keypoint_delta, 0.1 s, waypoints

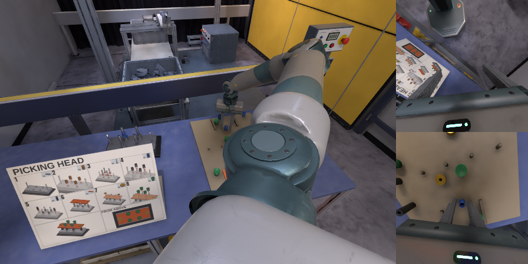R 156 691 733, 0 100 0, -98 0 21, 35. L -466 352 -15, 0 100 0, -46 0 -89, 128. Base. Head -62 45. Camera 719, 0 70 71, 100 0 0

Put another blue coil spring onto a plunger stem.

R500500500466501506534501492 L499501500501499500501499500 B500500501 E503500
